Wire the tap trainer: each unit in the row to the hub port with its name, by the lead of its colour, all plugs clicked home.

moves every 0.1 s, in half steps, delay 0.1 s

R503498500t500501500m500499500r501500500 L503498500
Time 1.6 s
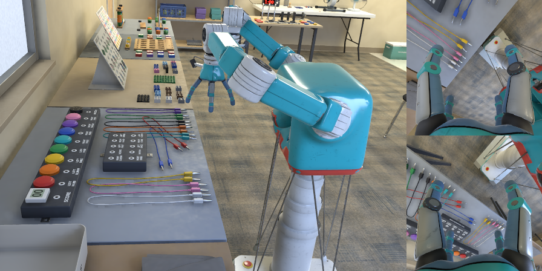C524 R531607628501600500501500400126t500427623i572500623m500572623r428500623e541565699 L514612568500600500498500600126t500573623i573500623m500427623r427500623e537571501

Rt500504500m500495501r505500501
Rt500518504m500479505r521500505
Rt500519505m500479505r521500505
Rt500518503m500479503r521500503
Rt500512500m500479501r521500501
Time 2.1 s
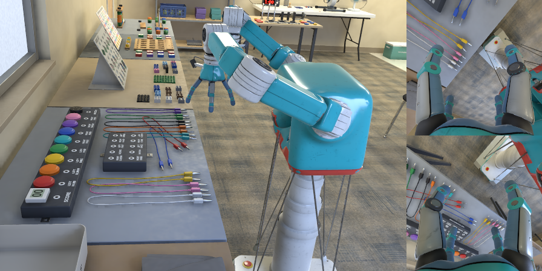C524 R531607628501600500501500400102t500442627i572500623m500557627r443500627e541565699 L514612568500600500498500600126t500573623i573500623m500427623r427500623e537571501

Rt500508499m500479499r521500499
Rt500508498m500483498r521500498
Rt500509497m500487497r521500496
Rt500510497m500491497r520500495
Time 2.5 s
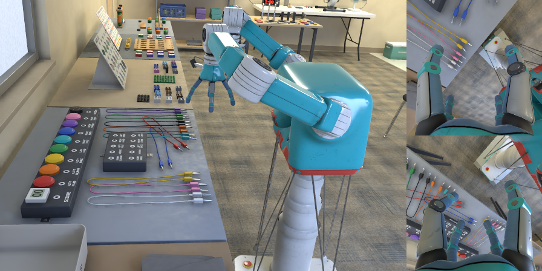C524 R531607628501600500501500400065t500455627i572500623m500534627r467500627e541565699 L514612568500600500498500600126t500573623i573500623m500427623r427500623e537571501

Rm500493497r519500493
Rr518500492
Rr518500490
Rr517500489
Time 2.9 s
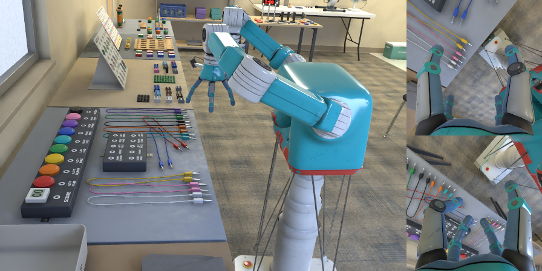C524 R531607628501600500501500400046t500465624i572500623m500524624r490500621e541565699 L514612568500600500498500600126t500573623i573500623m500427623r427500623e537571501

Rr515500488
Rr514500487
R503494500r513500486
Rr509500488
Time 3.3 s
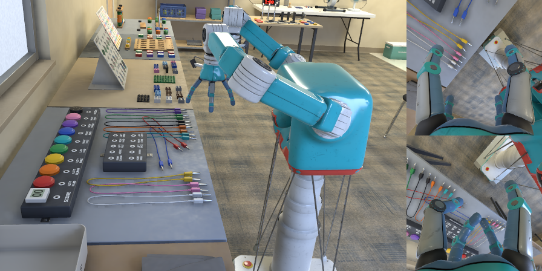C524 R531607628501600500501500400045t500465624i572500623m500524624r509500607e541565699 L514612568500600500498500600126t500573623i573500623m500427623r427500623e537571501

Rr506500490
Rr503500492
Rr501500493
Rr501500494 L505498493
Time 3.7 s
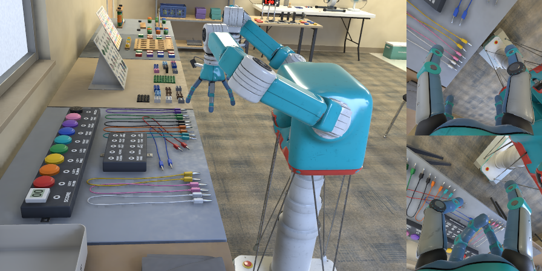C524 R531606628501600500501500400045t500465624i572500623m500524624r518500594e541565699 L514612568500600500498500600126t500573623i573500623m500427623r427500623e537571501

Rr500500494 L519500463500502500500
Rr500500494 L532502433500506500500
Rr499500494 L542506414500512500500
Rr499500494 L546506409500516500500
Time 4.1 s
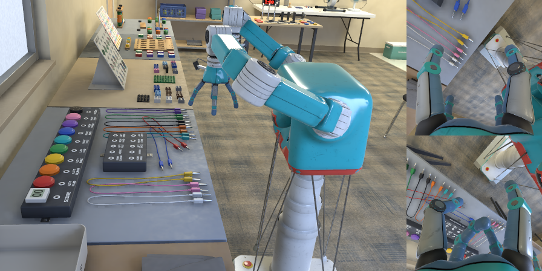C524 R531606628501600500501500400045t500465624i572500623m500524624r518500586e541565699 L517612561500600500500500600126t500573623i573500623m500427623r427500623e540572494

Rr499500495 L547506407500518500500
L547506407500518500500
L547506407500518500500e580510424
L544506407499520498500e588510428
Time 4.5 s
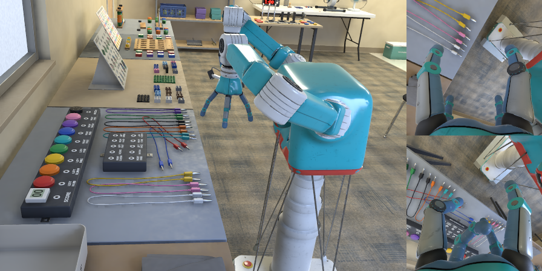C524 R531606628501600500501500400045t500465624i572500623m500524624r517500580e541565699 L528614541500600501513500599126t500573623i573500623m500427623r427500623e554576475

L546506406499520498500e596512434
L546508409500518500500
L546508409500518500500
L547506407499520498500
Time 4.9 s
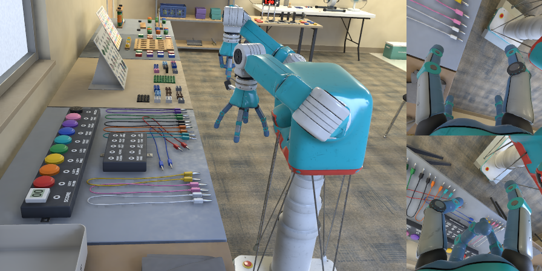C524 R531606628501600500501500400045t500465624i572500623m500524624r517500579e541564699 L538616522500600501526499596126t500573623i573500623m500427623r427500623e575578461

L546506409499520498500
L546506409498518501500
L544506407498518501500
L544506410499518498500e610510503
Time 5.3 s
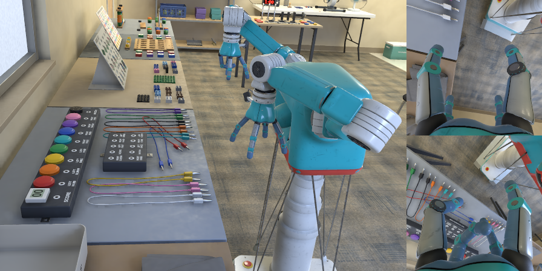C524 R531606628501600500501500400045t500465624i572500623m500524624r517500579e541565699 L548618502500600500540500592126t500573623i573500623m500427623r427500623e601580456

L541506415499512498500
L533504430500506500500
L520502462
L508498488
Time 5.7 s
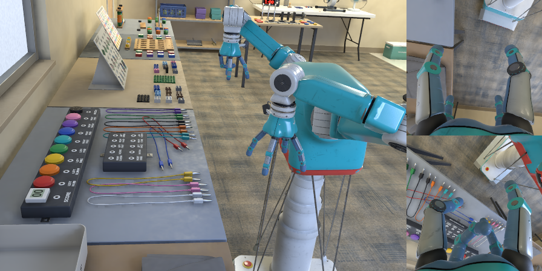C524 R531606628501600500501500400045t500465624i572500623m500524624r517500579e541565699 L557620485500600500548500588126t500573623i573500623m500427623r427500623e622582458

hold
hold
hold
hold
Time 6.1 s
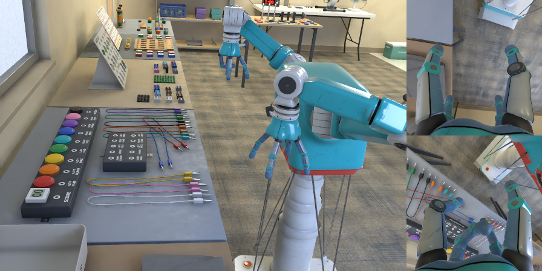C524 R531606628501600500501500400045t500465624i572500623m500524624r517500579e541565699 L558620483500600500548500588126t500573623i573500623m500427623r427500623e624582459

hold
L500496500
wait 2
Rt500503500i499500500
Rt500510500i495500501m500491500
Ri479500506
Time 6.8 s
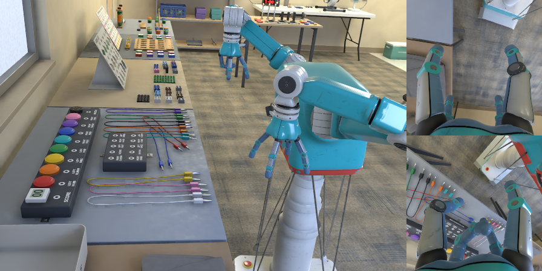C524 R531606628501600500501500400043t500467624i572500623m500523624r517500579e541565699 L558620483500600500548500588126t500573623i573500623m500427623r427500623e624582459

Ri479500505
Ri479500503
Ri478500501
Ri479500500
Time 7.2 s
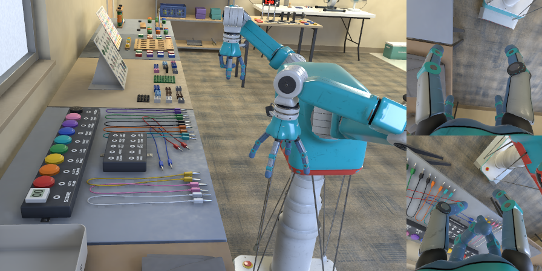C524 R531606628501600500501500400027t500475624i549500628m500515624r517500579e541565699 L558620483500600500548500588126t500573623i573500623m500427623r427500623e624582459

Ri479500498
Ri479500496
Ri480500495
Ri481500493
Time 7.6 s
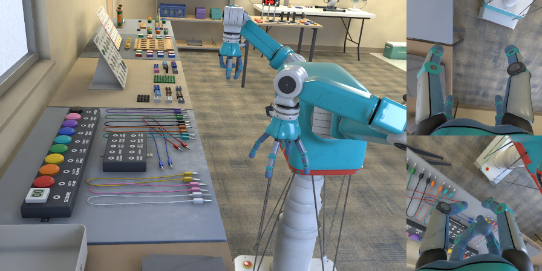C524 R531606628501600500501500400026t500475624i524500626m500515624r517500579e541565699 L558620483500600500548500588126t500573623i573500623m500427623r427500623e624582459

Ri481500492
Ri482500491
Ri483500489
Ri484500488 B500500504
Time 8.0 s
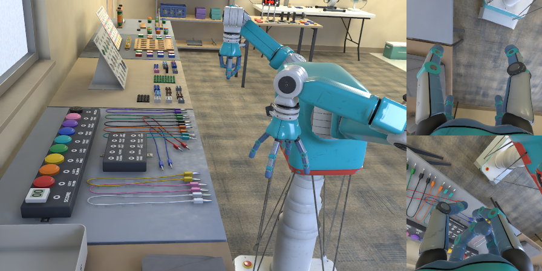C524 R531606628501600500501500400026t500475624i502500617m500515624r517500579e541565699 L558620483500600500548500588126t500573623i573500623m500427623r427500623e624582459

Ri485500487 B500500512
Ri488500487 B500500523
Ri491500489 B500501532
R503498497i493500490 L504498499 B500502539
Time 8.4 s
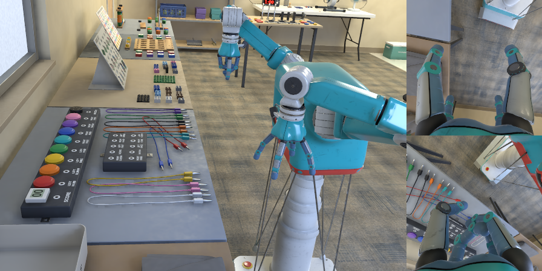C524 R530606625501600500505500400026t500475624i488500605m500515624r516500579e538565697 L562620481500600500544500590126t500573623i573500623m500427623r427500623e628582459

Ri494500490 B500502547
R499498498i494500490 L500498500 B500503555
Ri494500490 B500505561
Ri494500490 B500506566
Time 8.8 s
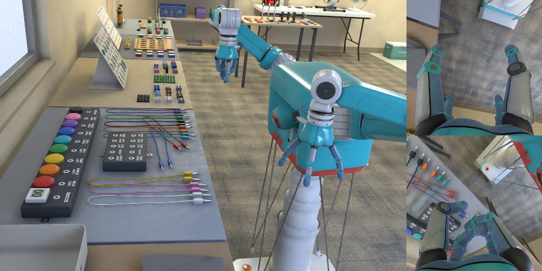C524 R527606614501600500519500402026t500475624i487500601m500515624r516500578e525565687 L579620477500600500531500595126t500573623i573500623m500427623r427500623e646582463

Ri494500489 L502498499 B500508571
Ri494500489 B501510575
R502498499t500500499i494500488 B501511578
Rt500501499 B501513579
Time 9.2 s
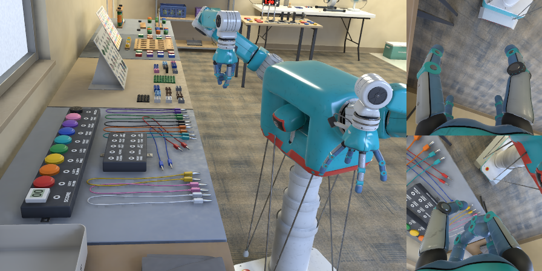C524 R525606597501600501540500408026t500475624i488500599m500515624r517500577e509565669 L606620474500600500510500599126t500573623i573500623m500427623r427500623e673582475

Ri494500488 B501516581
R500498500i494500488 B501518582
Ri494500488 B502520582
Ri494500488 B503522582
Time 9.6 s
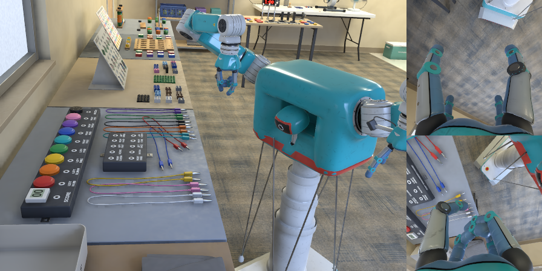C524 R528606578500600501560500420025t500476623i488500597m500515624r517500577e495564644 L635620477500600500487500599126t500573623i573500623m500427623r427500623e699582494

Ri494500487 L502498499 B504524577
B505526567
B505528561
B504529551
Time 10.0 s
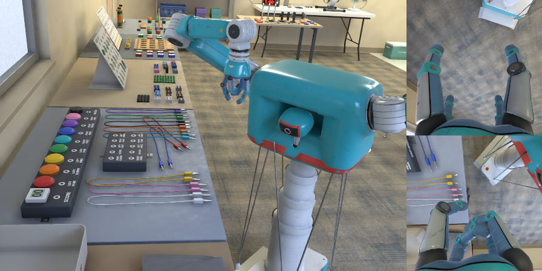C524 R534606558500600501578500438025t500476623i488500596m500515624r517500576e485565613 L664620487500600500462500593126t500573623i573500623m500427623r427500623e722582521

L499498498 B502531546
B502532545
B502534542
B501535534
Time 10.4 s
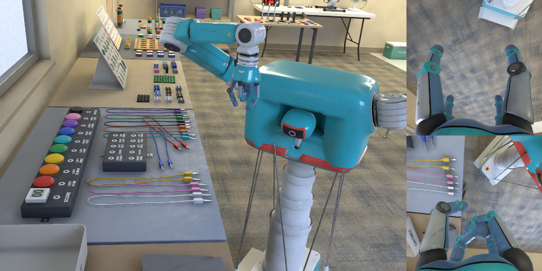C524 R540606546500600501587500451025t500476623i488500596m500515624r517500576e483565592 L679620496500600500448500586126t500573623i573500623m500427623r427500623e732582539

R498498501 L497498500 B500536522
B500537519
B500538514
B501539502
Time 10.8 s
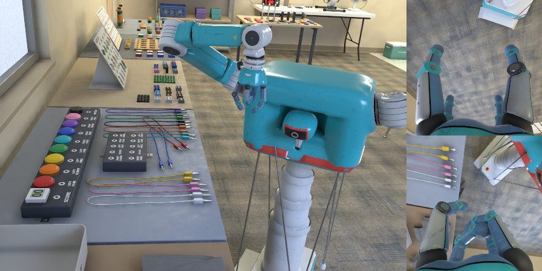C524 R543606541500600501591500458025t500476623i488500596m500515624r517500576e483565580 L685620501500600500442500581126t500573623i573500623m500427623r427500623e736582549

B509539498
R500498503 B524539494
L498500494 B539538484
B548537480
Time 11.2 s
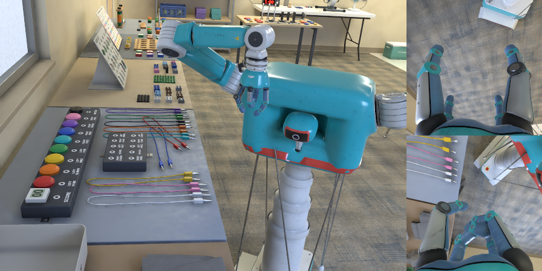C524 R543606532500600500592500461025t500476623i488500596m500515624r517500576e482564570 L686620498500600500439500579126t500573623i573500623m500427623r427500623e735582550

B553536478
R501496504 B554535478
B549534477
L500498500 B538534477
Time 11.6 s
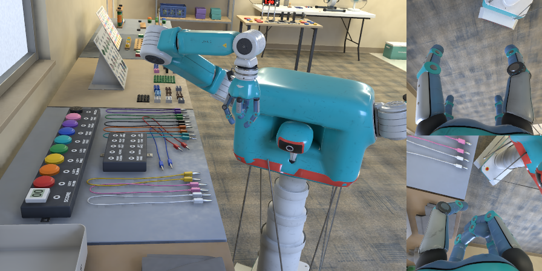C524 R533606510500600501592500461025t500476623i488500596m500515624r517500576e473565549 L677620476500600500439500579126t500573623i573500623m500427623r427500623e727582529

B524533477
B510533476
B503533470
L500498503500502500500 B501532472
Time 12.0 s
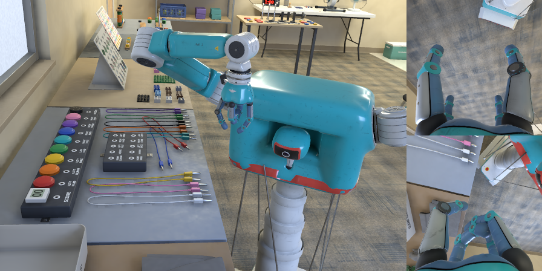C524 R528606504500600501591500458025t500476623i488500596m500515624r517500576e469565541 L670620465500600500442500581126t500573623i573500623m500427623r427500623e721582516

B502531468
L499498498 B503531455
B504530444
R498498501 B505528435
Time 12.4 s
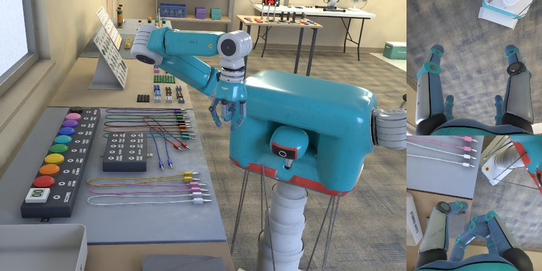C524 R524606507500600501587500452025t500476623i488500596m500515624r517500576e467565548 L663620458500600500448500585126t500573623i573500623m500427623r427500623e718582505

B506527425
R498498501 B506526415
L497498500 B507524409
B508522410
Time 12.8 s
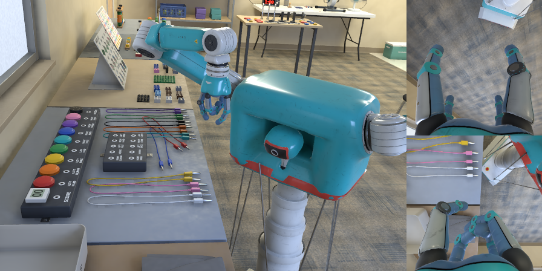C524 R514606518500600501577500436025t500476623i488500596m500515624r517500576e466565567 L642620444500600500465500594126t500573623i573500623m500427623r427500623e706582482

B510520407
R500498500 B510518401
B511516399
B511514402
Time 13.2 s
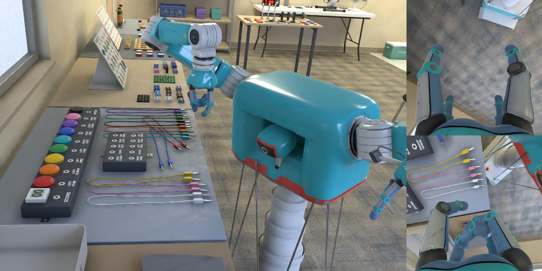C524 R505606532500600501561500421025t500476623i488500596m500515624r517500576e469565591 L613620431500600500486500599126t500573623i573500623m500427623r427500623e684582455

B512511408
B511509412
B511507419
L501498502 B511505428
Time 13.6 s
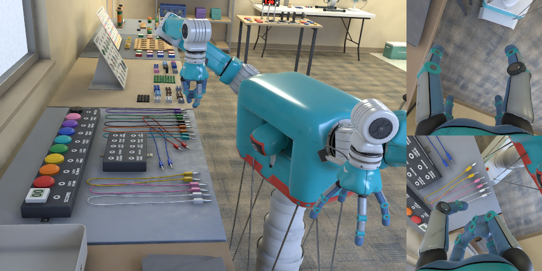C524 R500606549501600501541500409025t500476623i488500596m500515624r517500576e479565615 L581620426500600500510500600126t500573623i573500623m500427623r427500623e655582432

B511503439
B510502446
B508501456
L503498500 B506500468
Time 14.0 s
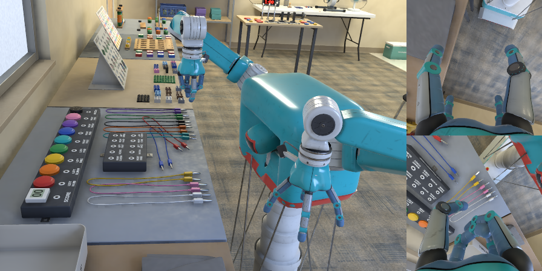C524 R498606560501600500526500404025t500476623i488500596m500515624r517500576e488565630 L559620426500600500525500597126t500573623i573500623m500427623r427500623e631582420

B504498480
hold
R504496499 L506496500
R504496499
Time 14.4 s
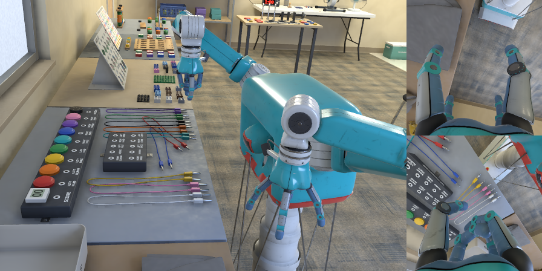C524 R497607564501600501522500402025t500476623i488500596m500515624r517500576e492565635 L552620427500600500530500596126t500573623i573500623m500427623r427500623e622582416

hold
hold
hold
L502498499
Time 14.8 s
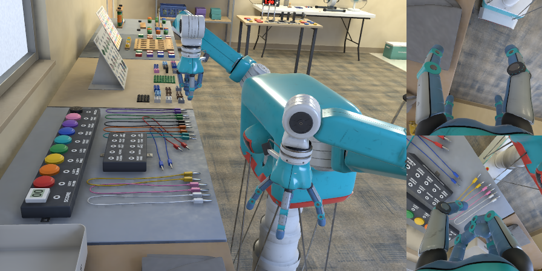C524 R497606563501600501522500402025t500476623i488500596m500515624r517500576e491565635 L552620427500600500530500595126t500573623i573500623m500427623r427500623e622582416

hold
R500498500
hold
R501498502 B500500500
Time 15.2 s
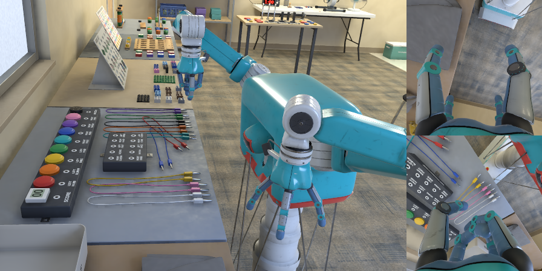C524 R497606563501600501522500402025t500476623i488500596m500515624r517500576e491565634 L552620427500600500530500595126t500573623i573500623m500427623r427500623e622582416

R495500510
R481506527503502497500e504506523
R462516551505504493500e511510543
R448528578507504489500e517516564
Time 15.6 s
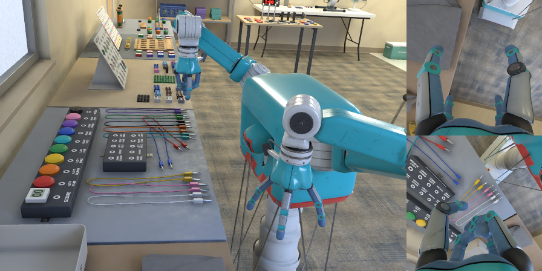C524 R494608567502600502521502402025t500476623i488500596m500515624r517500576e492565637 L552620427500600500530500595126t500573623i573500623m500427623r427500623e622582416

R442536604507504486500e525524579
R445544623506506482500e537522587
R456550637506506479500e544528589
R472552640505506478500e550528584
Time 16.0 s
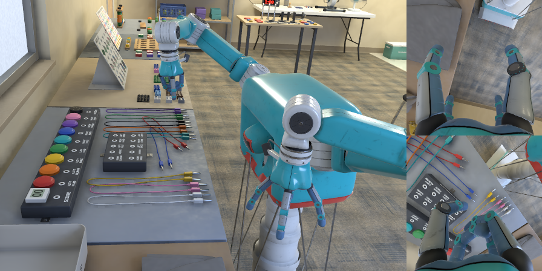C524 R482617590514599506517503402025t500476623i488500596m500515624r517500576e497569653 L552620427500600500530500595126t500573623i573500623m500427623r427500623e622582416

R488552634502506477500e553526575
R501544615499504480500e550524562
R508536590497504484500e543520547
R509524560498504488500e529514531
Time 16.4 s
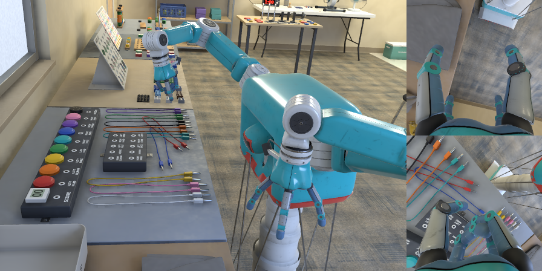C524 R479627616530595505514501401025t500476623i488500596m500515624r517500576e507575669 L552620427500600500530500596126t500573623i573500623m500427623r427500623e622582416

R507510530499502493500e514506514
R503502510
hold
hold
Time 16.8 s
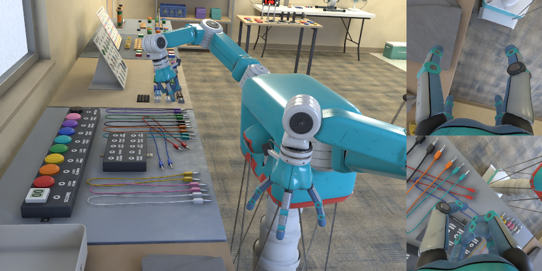C524 R480630623534594504512500401025t500476623i488500596m500515624r517500576e512577674 L552620427500600500530500595126t500573623i573500623m500427623r427500623e622582416

hold
hold
hold
R499496498
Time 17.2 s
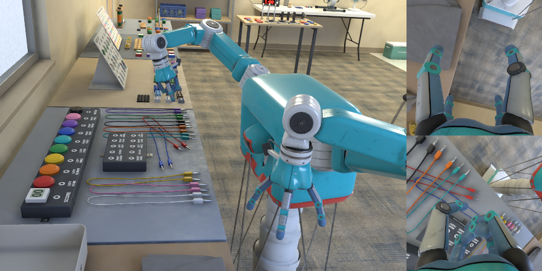C524 R480630622534594504512500401025t500476623i488500596m500515624r517500576e512577674 L552620427500600500530500595126t500573623i573500623m500427623r427500623e622582416

hold
hold
hold
R498522507500512494500
